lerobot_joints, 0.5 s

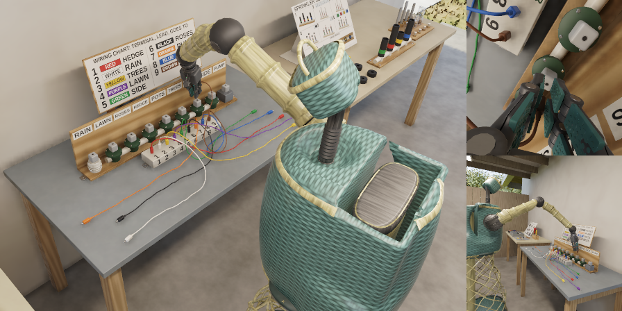R joints 121 -3 -27 77 11 -42 64, 883 -484 157, 4 -31 -95, 99 12 0, 12. Torso joints 682. Base. Camera -266 944 1355, 41 -64 -65, -82 -58 5
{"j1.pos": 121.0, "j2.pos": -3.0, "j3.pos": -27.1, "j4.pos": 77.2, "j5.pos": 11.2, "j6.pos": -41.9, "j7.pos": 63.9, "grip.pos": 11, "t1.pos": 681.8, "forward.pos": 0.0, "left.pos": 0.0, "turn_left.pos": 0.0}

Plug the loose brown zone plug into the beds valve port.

{"j1.pos": 118.7, "j2.pos": -2.8, "j3.pos": -26.8, "j4.pos": 75.9, "j5.pos": 11.5, "j6.pos": -40.9, "j7.pos": 64.5, "grip.pos": 0, "t1.pos": 681.8, "forward.pos": 0.0, "left.pos": 0.1, "turn_left.pos": 0.0}
